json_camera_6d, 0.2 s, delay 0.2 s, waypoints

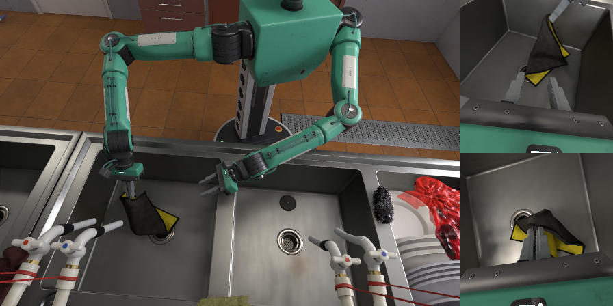R -361 149 912, -1 89 45, -100 -5 8, 2. L -94 129 909, -86 43 27, -19 -76 62, 40. Camera 1089, 4 -56 -83
{"right": {"position": [-0.361, 0.149, 0.912], "rotation": [-0.094, 0.449, -0.889, -0.995, -0.053, 0.078], "gripper": 0.002}, "left": {"position": [-0.094, 0.129, 0.909], "rotation": [-0.476, -0.483, -0.735, -0.187, -0.761, 0.621], "gripper": 0.040}}

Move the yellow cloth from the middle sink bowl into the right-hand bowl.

{"right": {"position": [-0.377, 0.190, 0.920], "rotation": [-0.089, 0.472, -0.877, -0.996, -0.036, 0.081], "gripper": 0.000}, "left": {"position": [-0.083, 0.119, 0.902], "rotation": [-0.470, -0.474, -0.744, -0.187, -0.770, 0.610], "gripper": 0.040}}
